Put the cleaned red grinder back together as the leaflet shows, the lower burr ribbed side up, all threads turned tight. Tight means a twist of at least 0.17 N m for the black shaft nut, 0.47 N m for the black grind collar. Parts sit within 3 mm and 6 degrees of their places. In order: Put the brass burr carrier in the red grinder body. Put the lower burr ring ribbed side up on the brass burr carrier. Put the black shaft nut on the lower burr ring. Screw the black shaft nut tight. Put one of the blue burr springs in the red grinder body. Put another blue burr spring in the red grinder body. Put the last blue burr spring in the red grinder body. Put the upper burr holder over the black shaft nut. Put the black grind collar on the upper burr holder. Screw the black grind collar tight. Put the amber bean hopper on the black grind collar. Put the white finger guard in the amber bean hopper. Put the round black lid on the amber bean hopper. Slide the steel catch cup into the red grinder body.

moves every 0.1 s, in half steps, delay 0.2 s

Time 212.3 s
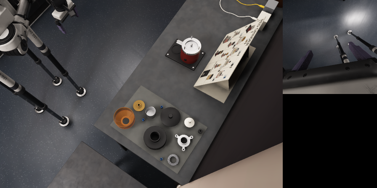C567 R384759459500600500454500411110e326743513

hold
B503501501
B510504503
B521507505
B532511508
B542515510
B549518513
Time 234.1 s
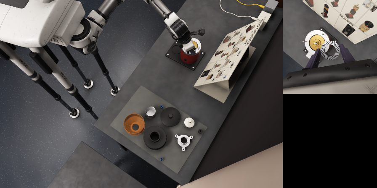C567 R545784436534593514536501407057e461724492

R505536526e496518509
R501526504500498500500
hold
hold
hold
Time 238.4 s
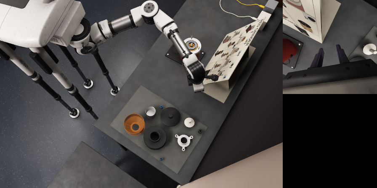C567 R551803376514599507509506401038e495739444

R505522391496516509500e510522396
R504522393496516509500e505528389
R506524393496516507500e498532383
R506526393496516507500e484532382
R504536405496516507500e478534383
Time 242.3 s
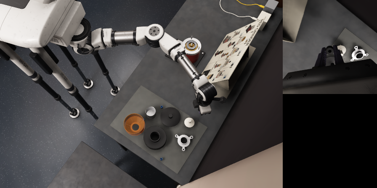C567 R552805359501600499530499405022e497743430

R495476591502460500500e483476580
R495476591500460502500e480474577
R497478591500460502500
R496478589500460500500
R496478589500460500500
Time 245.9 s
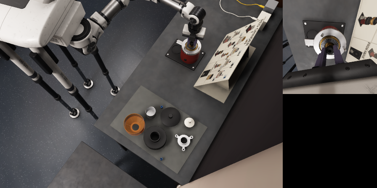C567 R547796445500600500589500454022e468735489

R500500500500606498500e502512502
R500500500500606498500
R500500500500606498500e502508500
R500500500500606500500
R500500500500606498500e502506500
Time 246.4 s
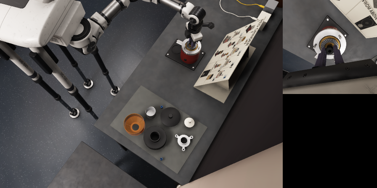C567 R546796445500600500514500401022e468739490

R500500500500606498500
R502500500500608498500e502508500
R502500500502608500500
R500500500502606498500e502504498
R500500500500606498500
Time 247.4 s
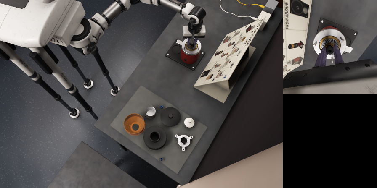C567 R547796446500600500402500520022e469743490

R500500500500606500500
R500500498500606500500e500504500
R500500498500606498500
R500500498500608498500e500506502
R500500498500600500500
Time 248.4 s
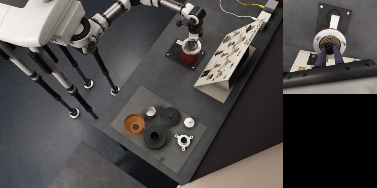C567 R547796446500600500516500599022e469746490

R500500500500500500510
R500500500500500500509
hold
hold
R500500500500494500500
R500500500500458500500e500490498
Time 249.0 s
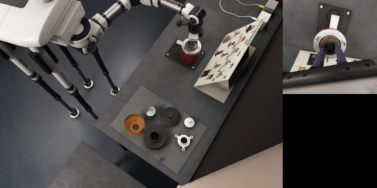C567 R547796445500600500516500599031e469746490

R500500500500418500500
R500500500500396500500e500494500
R500498500498394500500
R500500500500394500500e500490498
R500502500500392500500
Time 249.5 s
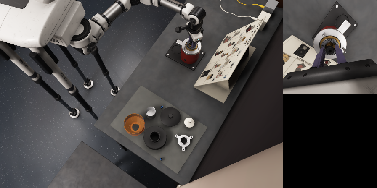C567 R547796445500600500451500587031e469744490

R500500500500392500500e500490498
R500500502498392500500
R500500502500392500500e500492500
R500500500500394502500
R500500498500394502500e500490498
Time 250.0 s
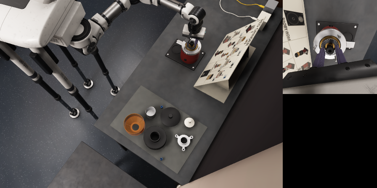C567 R547796446501600500400501509031e469743490

R500502500500392500500
R500500500500392500500e498488500
R500498500500394500500
R500498500500394500500e498490500
R500500500500392500500
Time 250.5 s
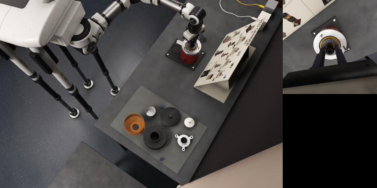C567 R547796446500600500436500423031e469740490

R500502500500392500500e498490500
R500500500498394500500
R500498500498394500500e498486500
R500500500500392500500
R500500500500392500500e501484496
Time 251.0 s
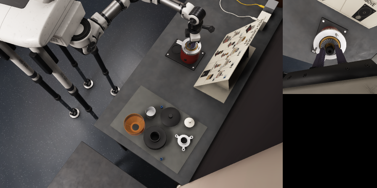C567 R547796446500600500526500403031e468738490

R500502498500392500500
R500500500500394500500e498486498
R500500500498394500500
R500500500498392500500e498484498
R500500500500392500500
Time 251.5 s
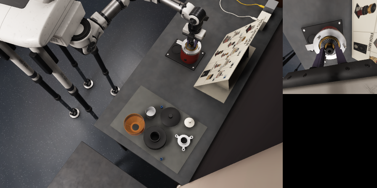C567 R547796445501600500597499475031e468735489

R500498500500394500500e499482496
R500500500500400500500
R500500500498436500500
R500500500498474500500
hold
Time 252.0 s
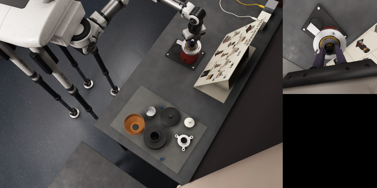C567 R547796445500600500588500548031e468732488

R500500500500500500469
hold
hold
hold
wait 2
R500500500500508500500
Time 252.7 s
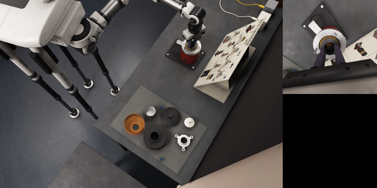C567 R547796445500600500587500550022e468732489

R500500500500544500500e500500500
R500500500500582500500
R500500500502602500500
R500500500500606500500e502514502
R500500500500608500500
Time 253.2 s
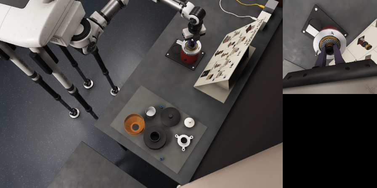C567 R547796445500600500600500504022e468734489

R500500500500608500500e502508500
R500500500500606500500
R502500500500606498500
R502500500500608498500e502514502
R502500500500608498500
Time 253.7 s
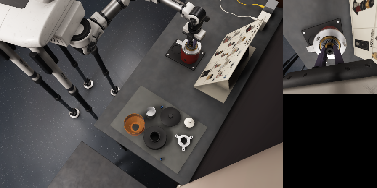C567 R547796445500600500568500427022e468737490

R502500500500608498500e502508500
R502500500500606498500
R502500500500606498500e502508500
R502500500500608498500
R502500498500608498500e500504500
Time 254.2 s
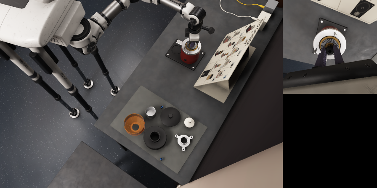C567 R546796446500600500469500405022e469740490

R502500498500608498500
R502500498500608498500e500508502
R500500500500606498500
R500500498500606498500e500506502
R500500498500608500500
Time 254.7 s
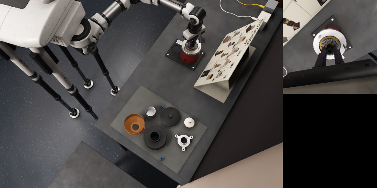C567 R547796446500600500407500462022e469742490

R500500498500608500500e500506500
R500500498500608498500
R500500498500608500500e498504502
R500500498500608500500
R500500498500606500500e498502502
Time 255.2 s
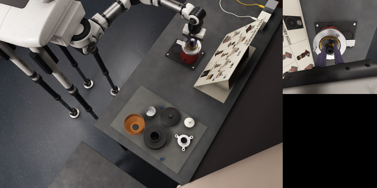C567 R547796446500600500416500554022e469744490

R500500500500606500500
R500500500500608500500e500500500
R500500500500602500500
R500500500500564500500
R500500500500524500500
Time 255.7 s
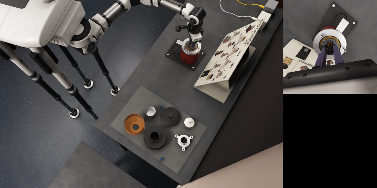C567 R547796446500600500496500600022e469745490

hold
hold
R500500500500500500510
R500500500500500500509
hold
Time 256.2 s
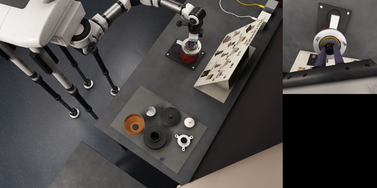C567 R547796446500600500516500599022e469746490

hold
R500500500500494500500
R500500500500458500500e500496500
R500500500500418500500
R500500500500396500500e498494502
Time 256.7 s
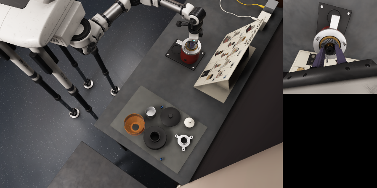C567 R547796445500600500504500600031e469745490

R500500500500394500500
R500500500500394500500e498488500
R500500500498392500500
R500498500500392500500
R500498500500392500500e500494500
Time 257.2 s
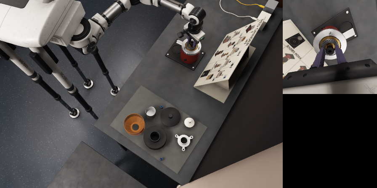C567 R547796445500600500422500562031e469744490

R500500498500394500500
R500500500500394500500e498486500
R500502500500392500500
R500500500500392500500e498490500
R500500500498394500500
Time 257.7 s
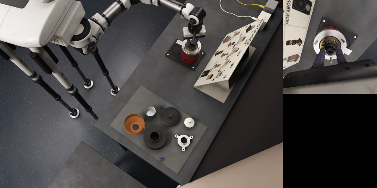C567 R547796445500600500404500471031e469742490

R500500500498394500500e498492502
R500500500500392500500
R500500500500392502500e500490498
R500500500500392502500
R500500500500394500500e498484498
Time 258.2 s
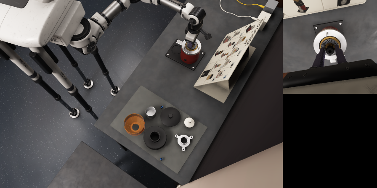C567 R547796445500600500479500402031e469740490

R500500500500394500500
R500498500500392500500
R500500500498392500500e498488500
R500500500500394500500
R500500502500394500500
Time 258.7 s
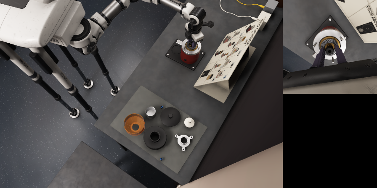C567 R547796445500600500568500427031e469737489

R500500500500392500500e498486498
R500500500498392500500
R500498500500392500500e499480496
R500500500500394500500
R500500500500400500500
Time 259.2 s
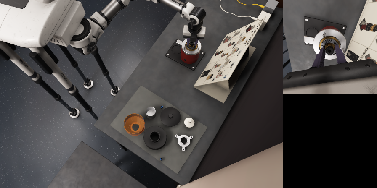C567 R547796445500600500600500504031e468734489

R500502500498436500500
R500500500500474500500
R500500500500496500500
R500500500500500500469
hold
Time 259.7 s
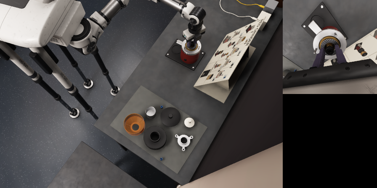C567 R547796445500600500587500550031e468733489

hold
hold
hold
hold
R500500500500508500500e500494498
R500500500500544500500e500498500
